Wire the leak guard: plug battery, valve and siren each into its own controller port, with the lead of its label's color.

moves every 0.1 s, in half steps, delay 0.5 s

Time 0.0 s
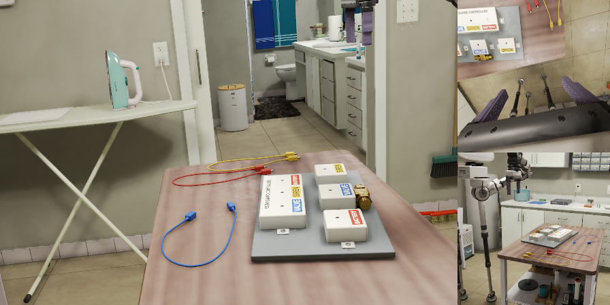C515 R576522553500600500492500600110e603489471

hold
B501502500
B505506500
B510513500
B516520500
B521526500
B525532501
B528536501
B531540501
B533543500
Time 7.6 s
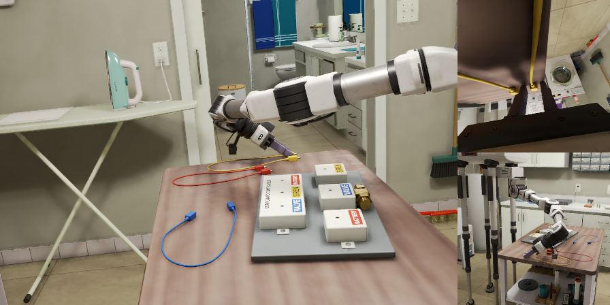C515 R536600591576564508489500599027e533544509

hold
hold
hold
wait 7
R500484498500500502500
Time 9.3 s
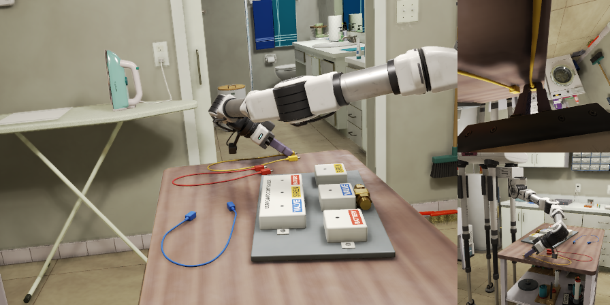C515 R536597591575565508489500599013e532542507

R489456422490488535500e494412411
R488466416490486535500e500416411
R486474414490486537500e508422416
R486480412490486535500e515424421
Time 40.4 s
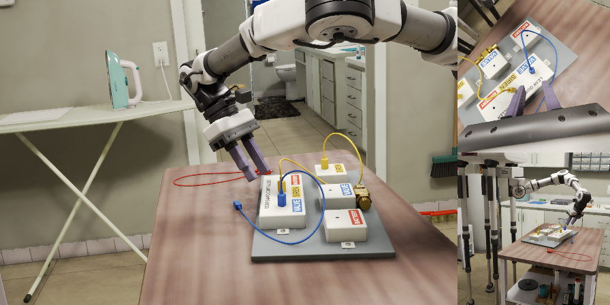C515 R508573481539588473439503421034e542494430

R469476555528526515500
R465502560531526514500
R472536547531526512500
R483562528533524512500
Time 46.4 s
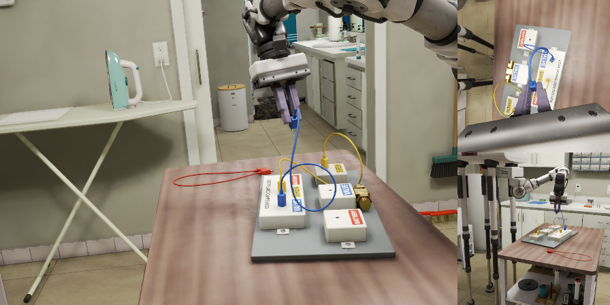C515 R533554493519590460406505467013e545487431

R504570498471498493500e461536574
R502552500480500496500
R500538500490500497500
R500522500
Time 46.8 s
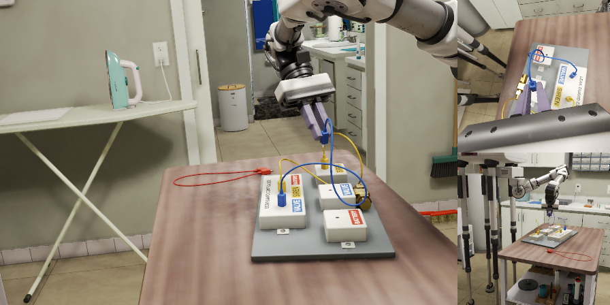C515 R544566490526574438407502463013e537490443

hold
R500500500500500500500
hold
hold
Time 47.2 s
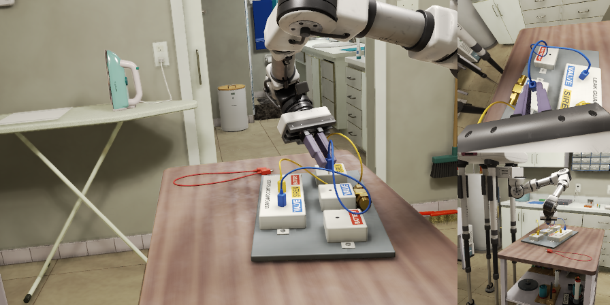C515 R545577490529562427407500463013e531497454

hold
hold
R500510500
R500520498
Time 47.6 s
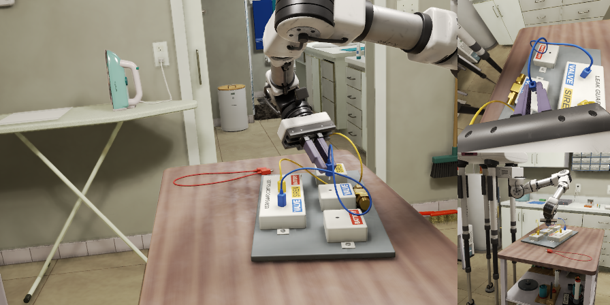C515 R544578490530562427407500462013e531498454

R500526498
R500522500
R500518502
R500516500
R498514500
R498514500
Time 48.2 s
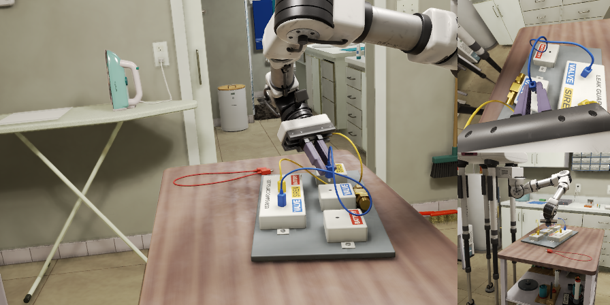C515 R545581490530562427407500462013e530500455

R498518500
R498524500
R498526500
R498522500
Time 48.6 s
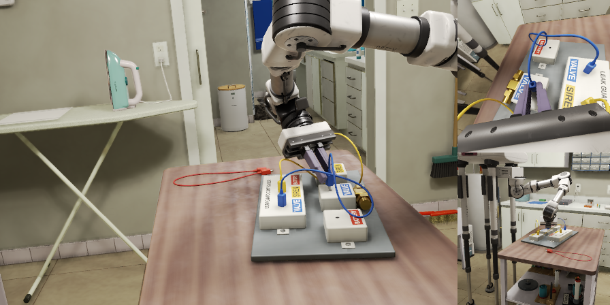C515 R545585490530562427407500462013e529502455

R496522500
hold
hold
R496516500
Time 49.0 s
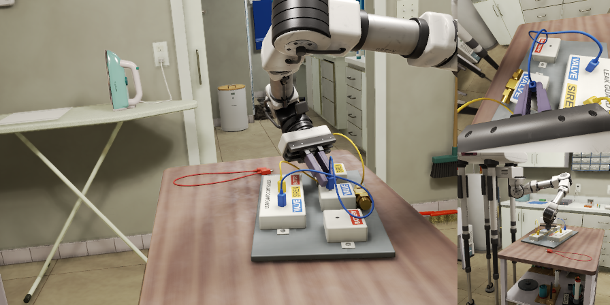C515 R545587490530561427407501462013e528504456

R498508500
R498502500
R498498500
hold
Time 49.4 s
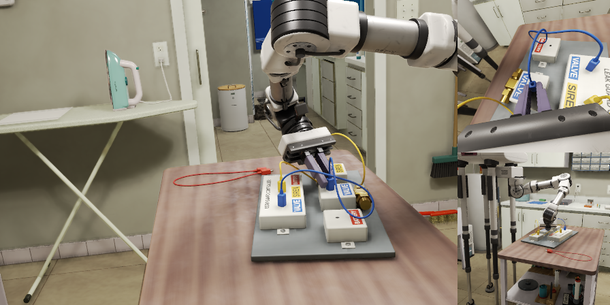C515 R545586490530560426407500462013e528504457

hold
R496496500500500502521
hold
hold
hold
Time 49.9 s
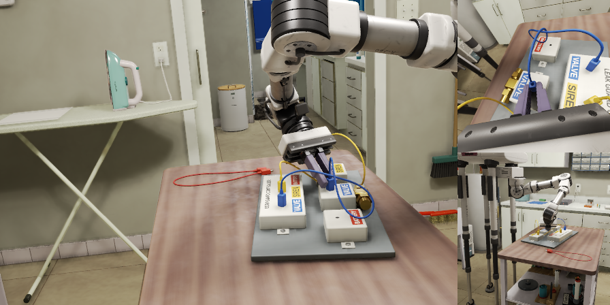C515 R545587490530562427407501462013e529503456

hold
hold
hold
hold
R494488515502500500500
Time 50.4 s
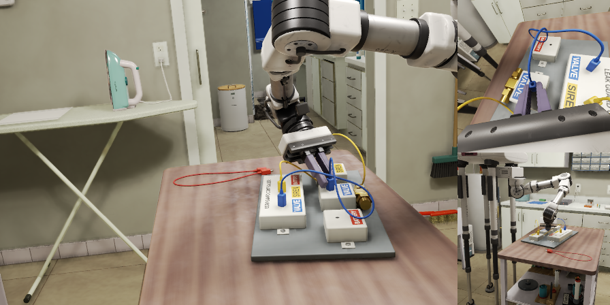C515 R544586490530562428407500462026e529503455

R488476533506500501500
R483462546517502506500
R482456548529504509500
R483448544537506512500
R485444539537510510500
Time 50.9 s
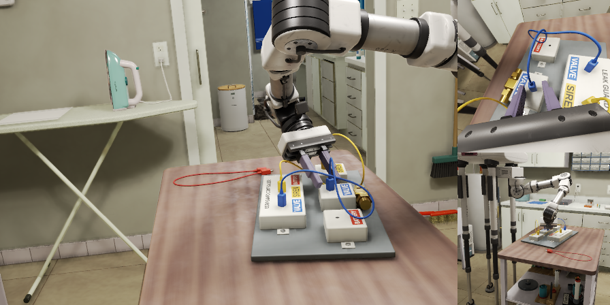C515 R544585491529562428407500462034e529503456

R489438529535518508500
R490434521532526506500
R492434517528532503500
R492436517524534503500
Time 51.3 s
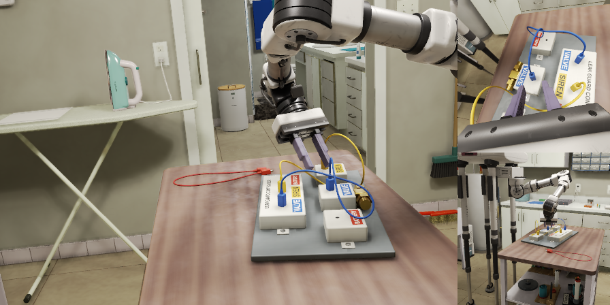C515 R540577500524575439406501465034e531496454

R487444525522536501500
R480452536520536498500
R472470547521536496500
R467484555521534496500
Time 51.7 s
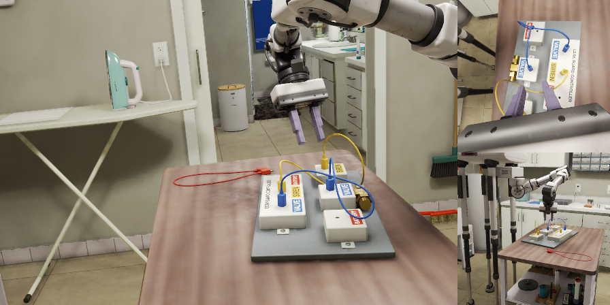C515 R538564505512588455402503481034e537489445

R465496558523534495500
R465500560523534493500
R467500561521536492500
R467500561519536492500
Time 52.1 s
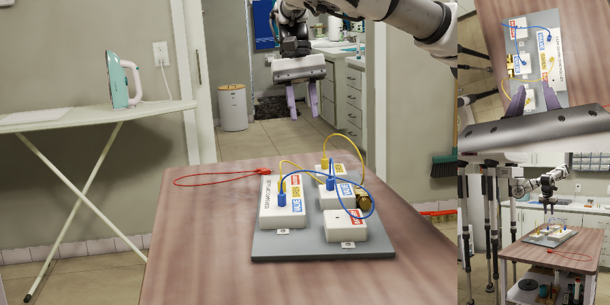C515 R534554511502594467400504506034e539488442

R467500561519536490500
R465500560519534488500
R465500560520534486500
R467500561518536486500
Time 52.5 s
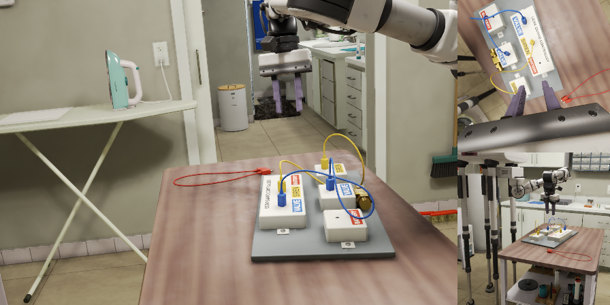C515 R527553523500598481405506530034e535494445

R467502561518536486500
R467502561516536484500
R467510559516534484500
R469520555514534482500
